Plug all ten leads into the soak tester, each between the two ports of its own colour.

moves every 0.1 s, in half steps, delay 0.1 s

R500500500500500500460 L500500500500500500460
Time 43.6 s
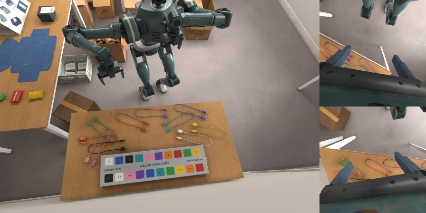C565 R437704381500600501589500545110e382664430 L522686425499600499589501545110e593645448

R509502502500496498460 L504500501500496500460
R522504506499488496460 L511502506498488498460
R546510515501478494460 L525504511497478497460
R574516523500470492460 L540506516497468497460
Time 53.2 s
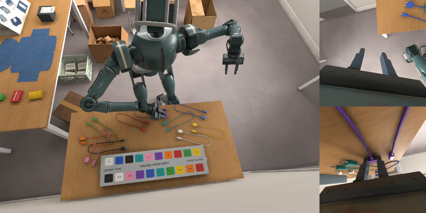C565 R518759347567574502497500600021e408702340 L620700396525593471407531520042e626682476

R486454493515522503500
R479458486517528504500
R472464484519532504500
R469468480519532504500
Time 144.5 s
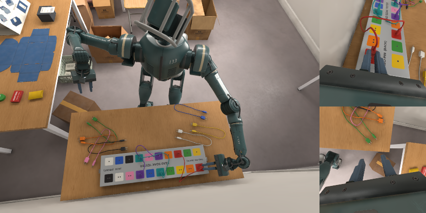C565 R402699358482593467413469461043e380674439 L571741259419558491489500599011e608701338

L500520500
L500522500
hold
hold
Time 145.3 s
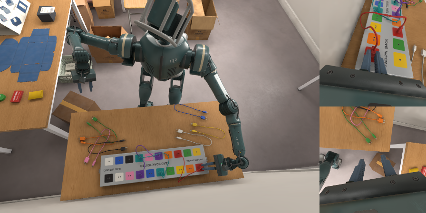C565 R402699358482593467413469461043e380674439 L571744259418557491490501599011e605702337

hold
L500532498
hold
L500530498
L500518498
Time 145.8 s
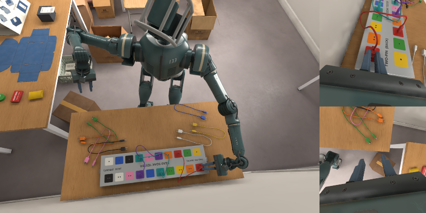C565 R402699359482593467413469461043e380674439 L571745259418556491490501599011e605702337

L500504498
L500498498
L500494498
L500492498500498498500
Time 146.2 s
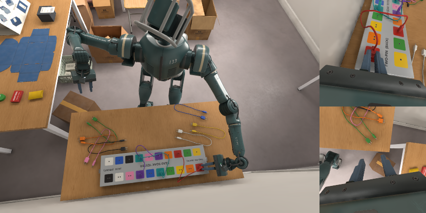C565 R402699358482593467413469461043e380674439 L571745259419558492489500599011e606702337

hold
hold
L502492500498500502514
hold
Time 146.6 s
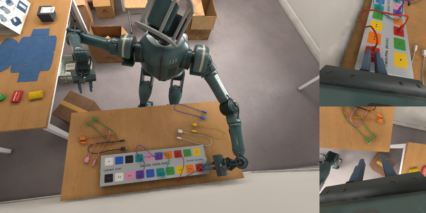C565 R402699358482593467413469461043e380674439 L570745259420559491489500599011e607702338

hold
hold
hold
L504500501
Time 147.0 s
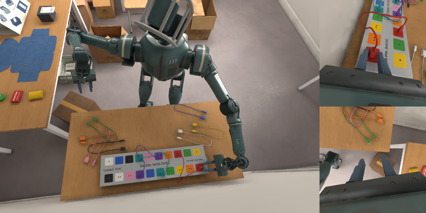C565 R402699358482593467413469461043e380674439 L571744259419559491489500599025e607702338

L509496502
L519486502
L527480502
L531478503
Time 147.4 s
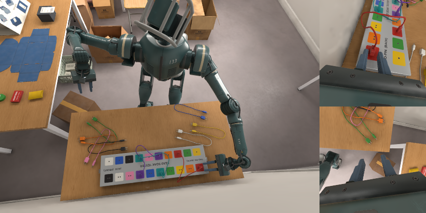C565 R402699358482593467413469461043e380674439 L574742259419559491489500599025e608701338

L531478503502500500507
L529478504508496498500
L531476503514490497500
L531478503522484495500
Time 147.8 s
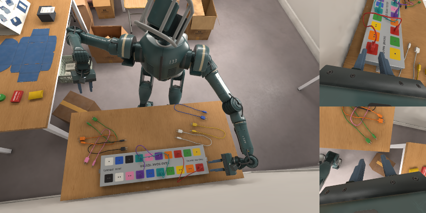C565 R402699358482593467413469461043e380674439 L580737260420560491487496599032e609698338

L531476503527480494500
L530476506529478494500
L532476507529476494500
L529478512531476493500
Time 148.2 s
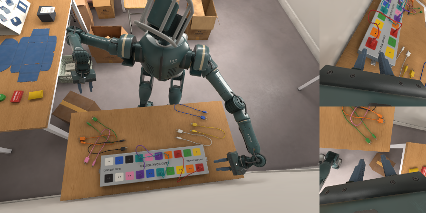C565 R402699358482593467413469461043e380674439 L587732261424565492471478593032e611693338

L524478517529476494500
L516480527529474494500
L508484535529474494500
L498490537529474494500
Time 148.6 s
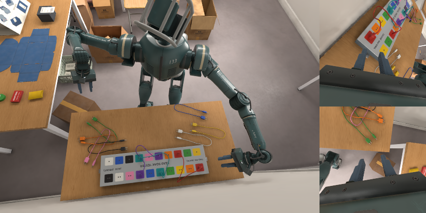C565 R402699358482593467413469461043e380674439 L592727266429570493453460579032e617691343

L492494537527474494500
L487496535527474494500
L484500538527474494500
L483502536527472492500
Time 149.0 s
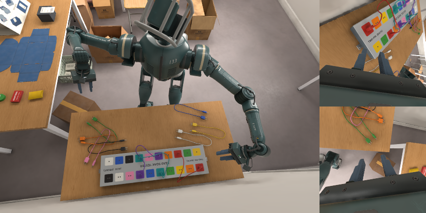C565 R402699358482593467413469461043e380674439 L590726274434575494437448558032e626690351

L483500536527472492500e523486530
L483500536525472493500e522482528
L483500534525470493500
L483500534525470493500
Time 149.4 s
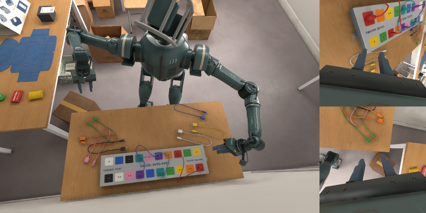C565 R402700358482593467413469461043e380674439 L586726282439579496424444533032e631687357

L483500536523470493500
L483502536523470493500
L483504536523470493500
L483504534523470491500
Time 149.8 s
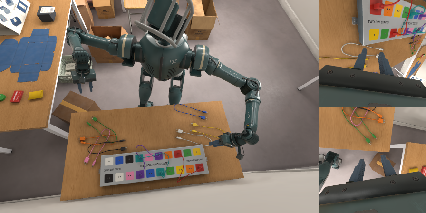C565 R402699358482593467413469461043e380674439 L583726289444583497417444508032e635685363

L485506534523468491500
L483506534523468491500
L483506536521468491500
L483508536521468491500
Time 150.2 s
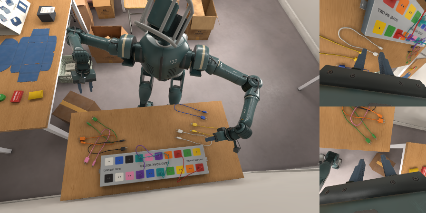C565 R402699358482593467413469461043e380674439 L579727297451587498416452475032e637684366

L483510536521468491500
L485510534519468492500
L485510534519468492500
L483514534518466490500
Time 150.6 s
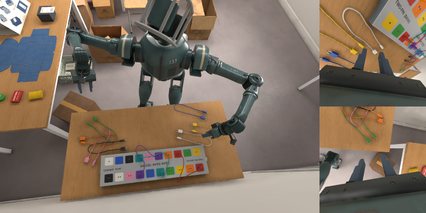C565 R402699358482593467413469461043e380674439 L575729305457590500422463449032e638683369

L484516532518466490500
L486520530516466490500
L488524529516466490500
L489528525516466490500
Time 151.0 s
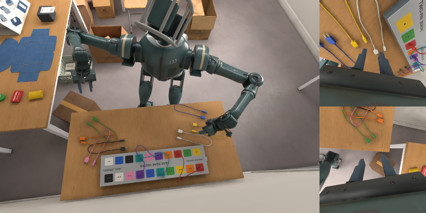C565 R402699358482593467413469461043e380674439 L572733312463593501436476427032e639683370

L490530521514466491500
L490534519514466489500
L493536514514464489500
L495532507512464489500
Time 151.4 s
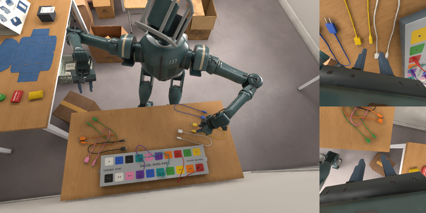C565 R402699358482593467413469461043e380674439 L570741316470595503456489411032e638684369

L499528504512466489500
L500522502510472492500
L500514500507480494500
hold
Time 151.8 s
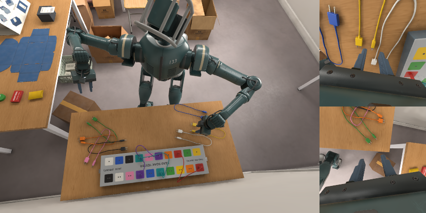C565 R402699358482593467413469461043e380674439 L569746317476597505478499402032e637686367

hold
L500500500500500500500
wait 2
L498508500501500506500
L494518501503500516500
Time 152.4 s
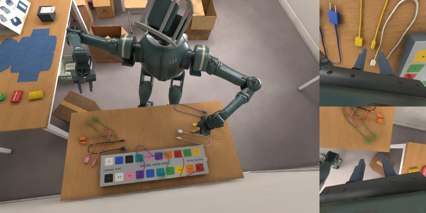C565 R402699358482593467413469461043e380674439 L569747317476597505480500402032e637686366

L494530501505500523500
L492536502506500529500
L494538501507500533500
L496538501505500534500
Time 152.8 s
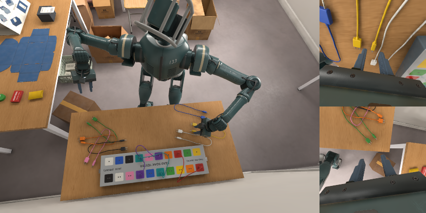C565 R402699358482593467413469461043e380674439 L568753317458590509480501402032e638688369

L498534500504500526500
L498526500504500518500
L498518500502500510500
L498516500500500502469
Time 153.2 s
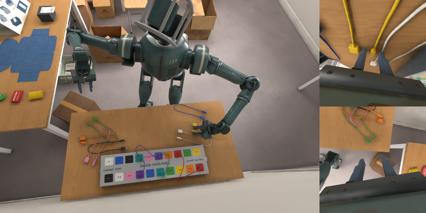C565 R402699358482593467413469461043e380674439 L567759317443581511480500402031e638690370

hold
hold
hold
hold
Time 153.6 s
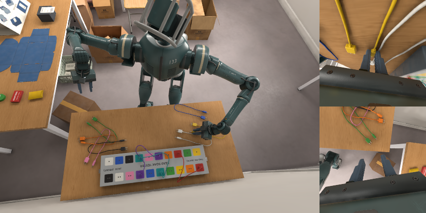C565 R402700358482593467413469461043e380674439 L567759316442581509481497402012e638690370

hold
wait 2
L503502514
L501486512
L491458506498502492500
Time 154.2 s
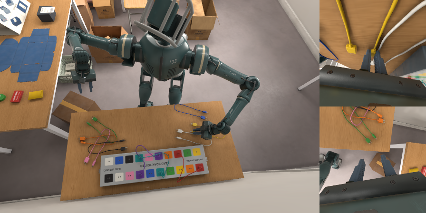C565 R402700358482593467413469461043e380674439 L567759316442581510480498402011e638690370

L479432498491504488500
L469426497486506481500e497478488
L458434495480508476500
L450438494478508472500
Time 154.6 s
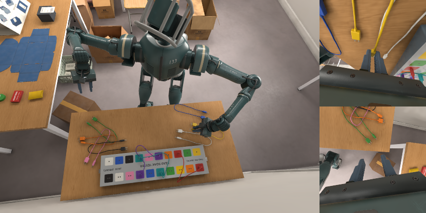C565 R402699358482593467413469461043e380674439 L563747317450586507478495403011e638687370

L445442493480508472500
L441448492480508472500
L439452491480510472500
L439452491482510471500
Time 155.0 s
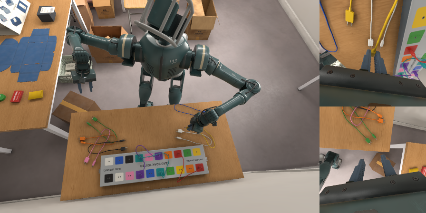C565 R402699358482593467413469461043e380674439 L551734315469595495469485406011e632685358

L437452491482508471500
L437452491482508471500e413464419
L438452489482510471500
L444450479483510471500
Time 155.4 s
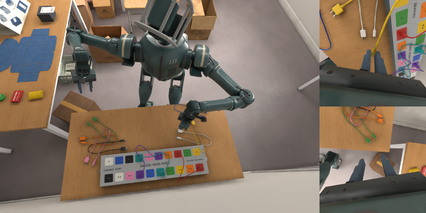C565 R402699358482593467413469461043e380674439 L538723314490598482459480411011e616681340

L455456471483508469500
L494480462483508469500
L536506457485508470500e489472498
L561524462485508470500e514474509
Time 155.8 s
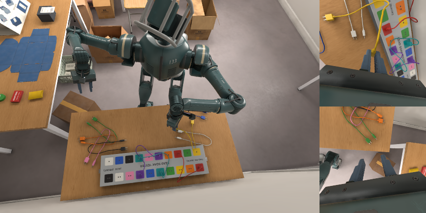C565 R402699358482593467413469461043e380674439 L529715309508595471450479416011e598672330

L567532469485508468500e516490509
L566536474487508468500e516504507
L568536475487508468500e514506507
L568534475487508466500
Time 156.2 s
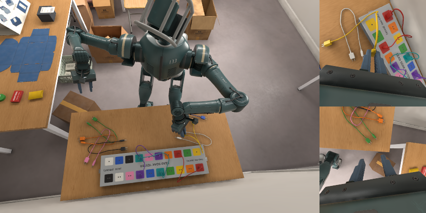C565 R402699358482593467413469461043e380674439 L543721300530586459440484422011e601670332

L566534475488506466500
L564540476489506468500
L560542475489506468500
L544544478490504473500
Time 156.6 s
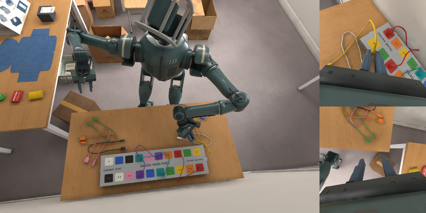C565 R402699358482593467413469461043e380674439 L556728295546574451434492426011e604672333

L529542482494504481500
L514532489498502490500
L505522493
hold
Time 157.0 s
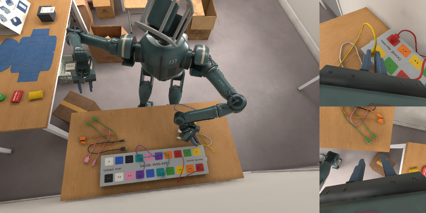C565 R402699358482593467413469461043e380674439 L565738291557562445431500428011e603677332

L500504500
hold
hold
L501500484498500498500
L503500469496500499500
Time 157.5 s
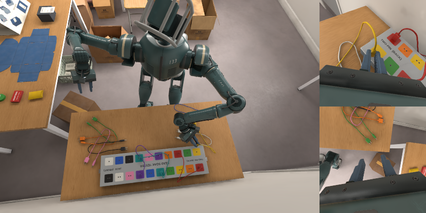C565 R402699358482593467413469461043e380674439 L565740290557562445431500428011e603677332

L505502464
L503504469
L501504477
L499506488
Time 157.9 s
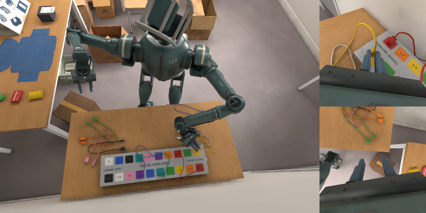C565 R402699358482593467413469461043e380674439 L566740283557560444431499428011e602678331

L499508496e493500497
L500510500e491498496
L500510500
L500514500
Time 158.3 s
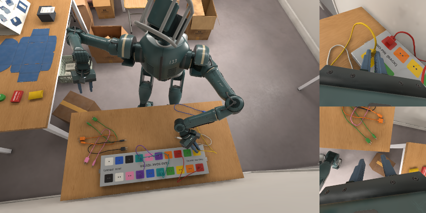C565 R402699358482593467413469461043e380674439 L566742282557560444431499428011e601678331

L500516500
L500514500
L500512500
hold
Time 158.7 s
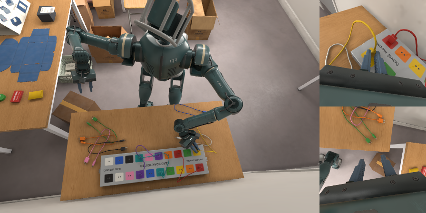C565 R402699358482593467413469461043e380673439 L566744282557560444431499428011e600679330

L500506500
hold
L500508500
L500516500
L500526500
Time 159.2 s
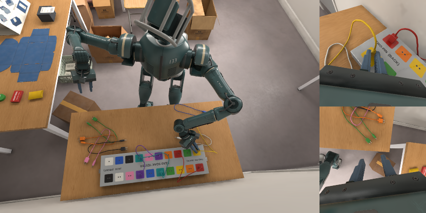C565 R402699358482593467413469461043e380673439 L566745282557560444431499428011e600679330

L500530500
L500532500
hold
hold
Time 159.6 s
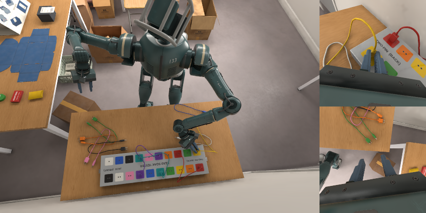C565 R402699358482593467413469461043e380673439 L566746282558558443431499428011e599681330

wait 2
L500516500
L500506500
L500500500
L500496500
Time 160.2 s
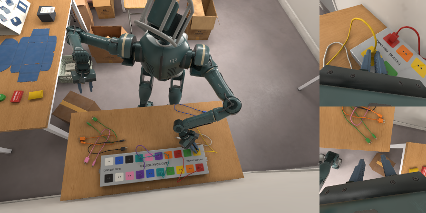C565 R402700358482593467413469461043e380673439 L566746282558559444431499428011e599681330

L500494500
hold
hold
L500494500500498498514
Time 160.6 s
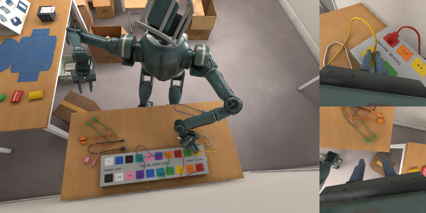C565 R402699358482593467413469461043e380673439 L566746282557561444430499428011e600680330

hold
hold
hold
L497500503
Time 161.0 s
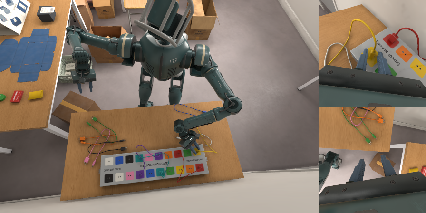C565 R402699358482593467413469461043e380673439 L566745282558560445431499428025e600680330

L493496508
L485486514
L476476522
L469468529502502502507
